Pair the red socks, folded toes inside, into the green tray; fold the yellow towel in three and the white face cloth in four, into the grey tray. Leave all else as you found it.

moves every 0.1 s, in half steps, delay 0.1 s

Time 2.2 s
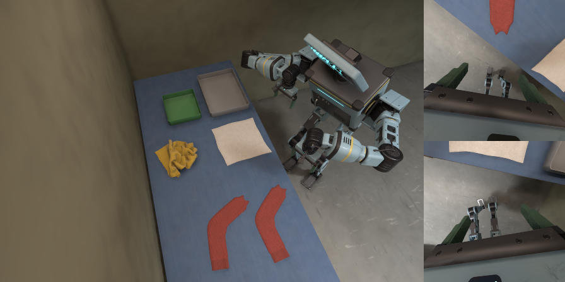C556 R595790513500600501436500577110e548758569 L603791414499600500436499577110e678748394

hold
R500506500e498524492 L500508500e497526498
R500520500e495564474 L500522500e488566493
R500538500501500498500e494598462 L500542500501500498500e482598492
R498550499e496604463 L498550499e480608495
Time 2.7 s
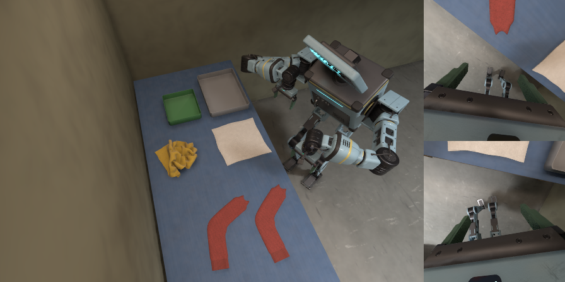C556 R595795513501600501436500577110e547770565 L603796414499600500436499577110e676760392

R498556499e496588475 L499554502e480608498
R498556499503500499500e496568486 L502550501e481602501
R498552499504500498500e497554494 L500544500e482590503
R498538499502500497500e496540495 L500530500e485566503
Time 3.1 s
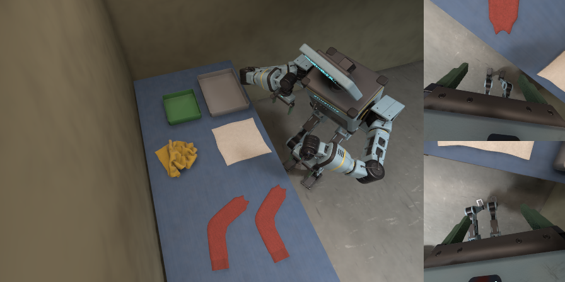C556 R595806513502600502436500577110e546786561 L603807413499600501436499577110e672782392

R500518500501500498500e496520495 Le489532503
hold
L500496500499500502500
hold
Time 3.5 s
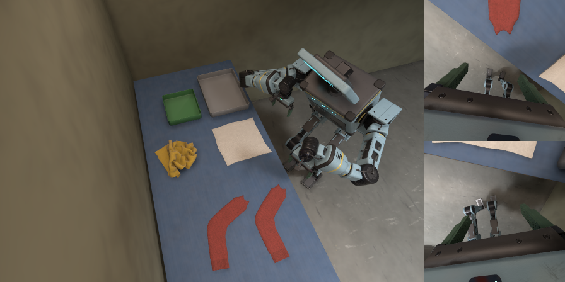C556 R595808513503600503436500577110e546788561 L604808414499600500436499577110e671786392

hold
R488502472500512500460e500484496 L497504477500498500460e507488495
R478504443500524500460e499464490 L495506453500498500460e518472490
R473504424499532502460e499448486 L493506436500496500460e520466489
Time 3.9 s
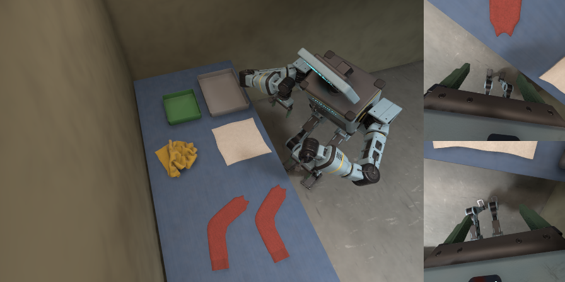C556 R593809509503600503441500580097e546787560 L603808411499600500436499577096e672785392

R470504417497536501462e502440480 L494508431502496501472e517464491
R468504416497538501500e505436475 L492506430502496501500e517462494
R466506415496538502500e508452467 L493506429500494500500e511464497
R467506414496538502500e510472455 L493506429500494500500e504476500
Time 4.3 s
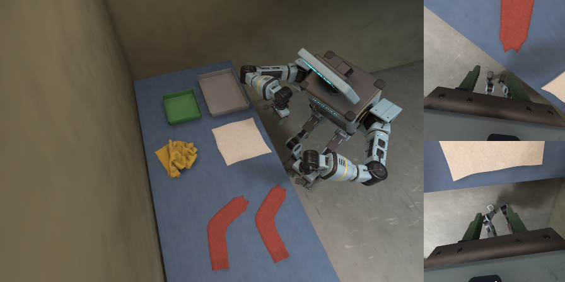C556 R585810489502600501467500594052e546773554 L601810394499600501433499574061e676776390

R466506415497538501500 L492508430500494500500
R467504414497538501500 L492506430
R467506414497538501500 L492508430500496500500
R469506415496536502500 L492508430499494502500
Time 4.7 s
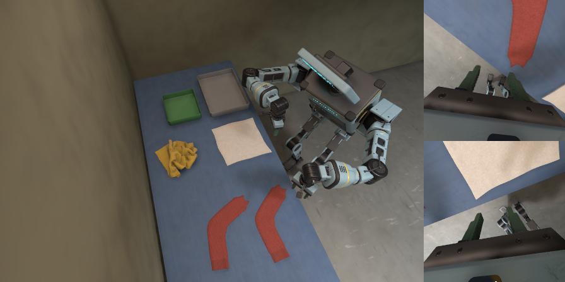C556 R579811474502600499491501600052e548772545 L599811381499600501431499572061e675775391

R470508417496536502500 L493508433
R472506428497532501500 L493506440500496500500
R478504443499526502500 L495504453500496500500
R487502467499516502500 L496502475
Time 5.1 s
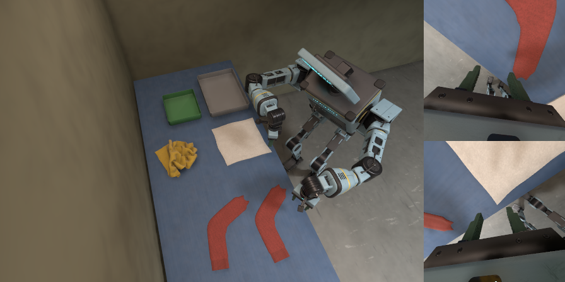C556 R572813458500600498515502599052e552772533 L597813367499600502428498570061e669774394

hold
R499500497
hold
hold
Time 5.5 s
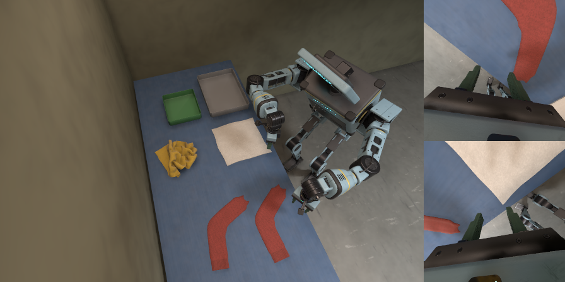C556 R571813455499600498520502598052e553772529 L597813365499600501428498569061e667774395

hold
B501501499
B502503498
B503506496
B504509494
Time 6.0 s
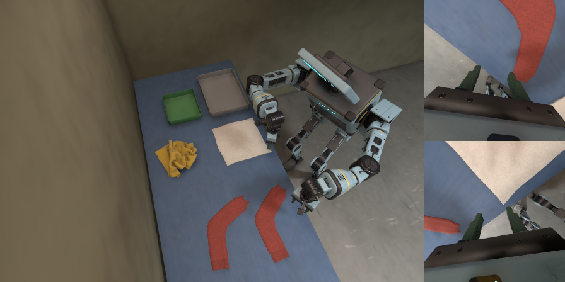C556 R571813454499600498520503598052e554772529 L596813365499600501428498570061e667774393

B506511492
B507513490
B508516489
B510518487
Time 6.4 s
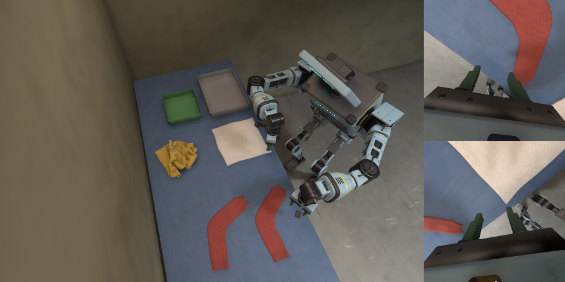C556 R570813452499600498523503597052e555772527 L593813362499600501430498571061e665774390

B511520486
B512522484
B513524483
B515526481
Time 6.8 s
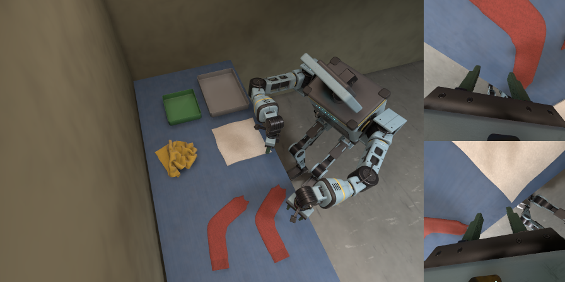C556 R569813447499600498527503596052e556772523 L588813356499600501433498574061e661774381

R500500500 B516528480
B516530478
B517531477
B518533476
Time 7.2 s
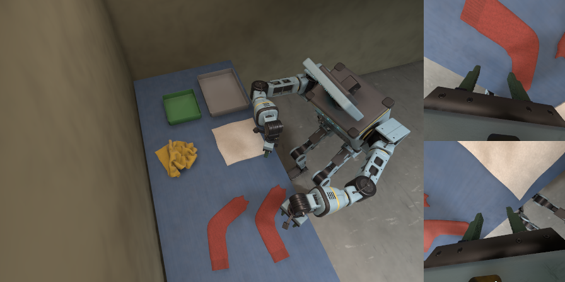C556 R566813440499600498534503594052e559772516 L579813347499600502439498579061e653774366

B519534476
B520535475
B520536474
B521538473
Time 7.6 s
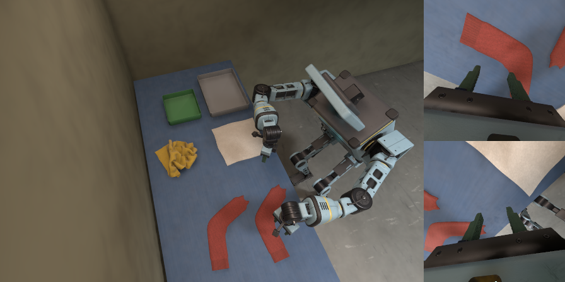C556 R563813433499600498540503592052e561772511 L570813340499600502444498583061e646774356

B521538472
B522539472
B522540471
B523540471
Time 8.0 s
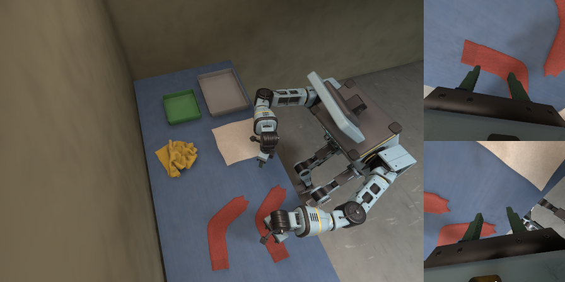C556 R559813424499600498547503588052e563772502 L558813331499600502451498587061e635774341

B523540471
B523540471
B522540471
B522540471
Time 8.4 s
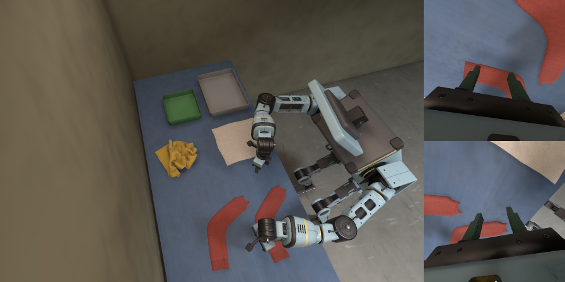C556 R553813415498600498556502583052e565772491 L542813323499600502460498592061e618774323

B522540471
B522539472
B522538472
B521537473
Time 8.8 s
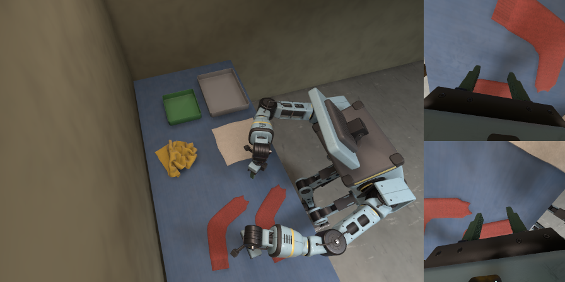C556 R548813408498600498562502579052e565772485 L530813317499600502467498594061e608774313

B520537474
B520536474
B519535475
B519533476
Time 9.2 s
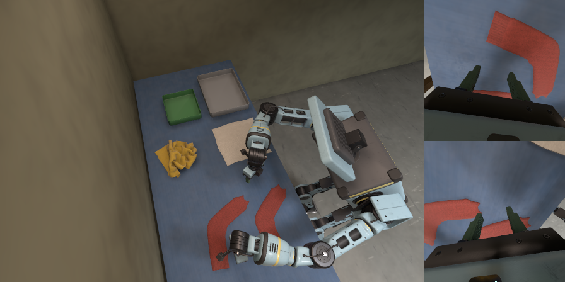C556 R542813402498600498568502573052e565772476 L517813312500600502474498597061e594774302

B518532477
B517530478
B515528479
B514527481
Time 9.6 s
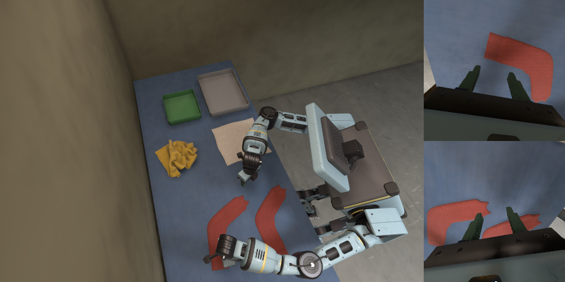C556 R535813396498600498573502568052e564772468 L504813309500600502482498598061e578774292

B514525482
B513523484
B511521485
B510518487
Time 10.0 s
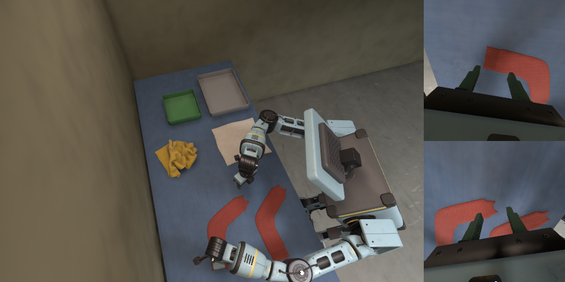C556 R531813393498600499576502565052e564772464 L496813307500600502486498599061e571774287

B509516488
B507514490
B506512492
B505509494
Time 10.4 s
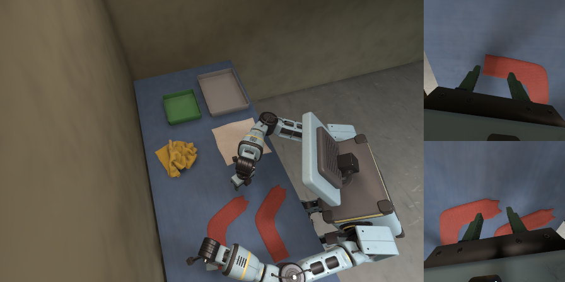C556 R528813391498600499578502562052e563772459 L490813306500600502490498599061e563774283

B504507495
B502504496
hold
hold
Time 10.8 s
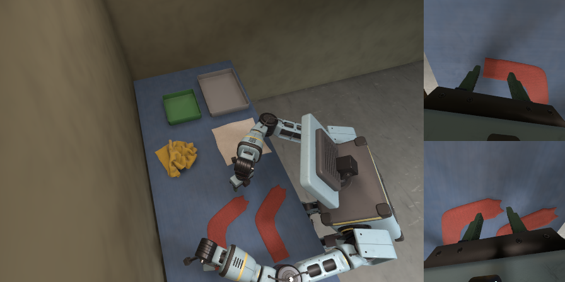C556 R527813390498600499579502561052e563772459 L488813306500600502491498600061e561774282

hold
hold
hold
E506500
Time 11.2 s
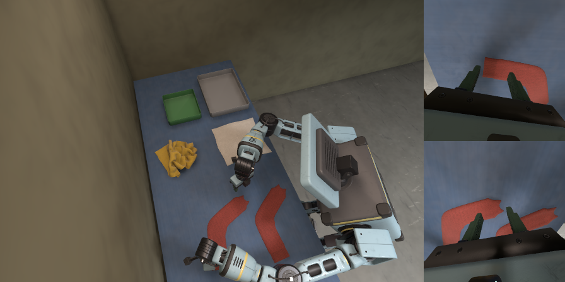C556 R527813390498600499579502561052e563772459 L488813306500600502491498600061e561774282

E522498
E539497
E544497
hold
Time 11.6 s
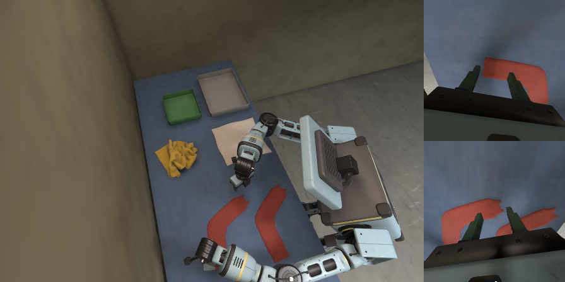C556 R527813390498600499579502561052e563772459 L488813306500600502491498600061e561774282

hold
hold
hold
hold
hold
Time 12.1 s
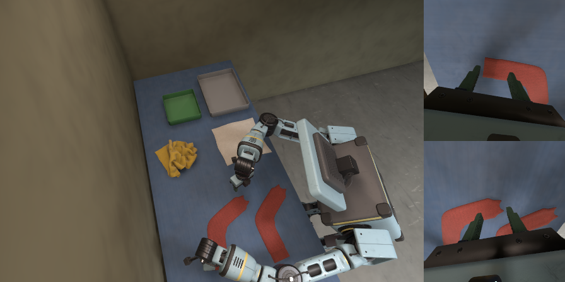C556 R527813390498600499579502561052e563772459 L488813306500600502491498600061e561774282

hold
R510526492500498500500 L516526494500498500486
R520554484500496500500 L532554486
R526574478500496500500 L542574480502496500500
R526576476500496500500 L544578480502496500500
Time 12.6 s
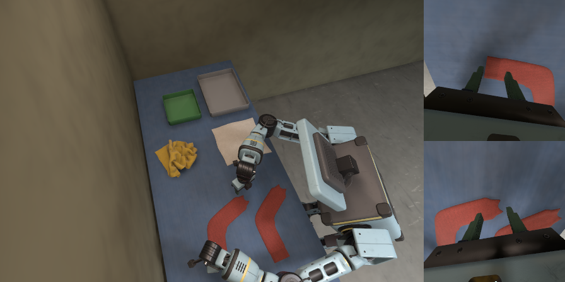C556 R531822387498600498578503563052e562777458 L494822303500600502489498599047e564780272

R520578482500496500500 L536578486502496500500
R512570488 L524570492
R506560496500498500500 L510558496e508522488
R502546498 L502546498e504512496
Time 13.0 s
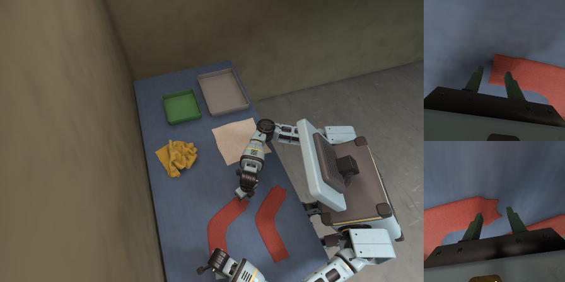C556 R534837385498600499576502564052e562785458 L499837301499600503487497599047e569788265

R500536500 L500536500
R500530500 L502532500
R498518500 L502534500
hold
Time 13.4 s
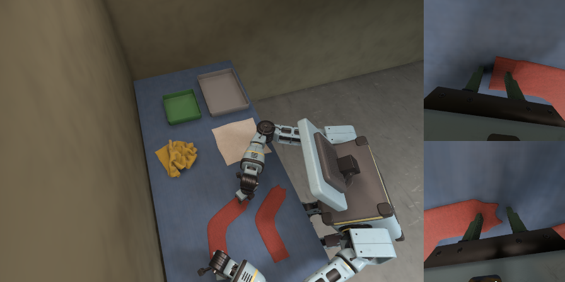C556 R534841385497600498576503565052e562787458 L499839301498600504487496599047e569789265

hold
R494512496500500500487 L502522506498500496488
R488508492498500500474 L500512510500500496477
R484508488 L498510512
R486508490500500502476 L498510508502500498485
